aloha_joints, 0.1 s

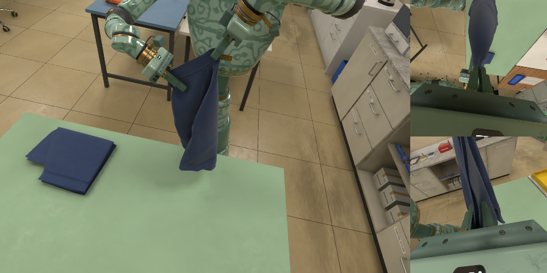R joints 43 38 -35 94 126 -85 -28, 475 -115 1273, 6 86 -51, 100 -8 -1, 14. L joints 104 13 -89 72 144 -94 172, 487 -31 1408, -3 -41 -91, 100 -8 0, 4. Torso joints 594. Base. Camera 1115 -17 1756, -68 0 -74, -15 98 14
[1.821, 0.229, -1.550, 1.251, 2.508, -1.638, 3.009, 0.04, 0.746, 0.663, -0.619, 1.642, 2.191, -1.489, -0.493, 0.13, 0.594, 0.000, 0.000, 0.000]

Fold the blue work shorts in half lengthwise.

[1.822, 0.231, -1.550, 1.252, 2.508, -1.637, 3.010, 0.00, 0.746, 0.662, -0.619, 1.643, 2.189, -1.488, -0.492, 0.13, 0.594, 0.000, 0.000, 0.000]
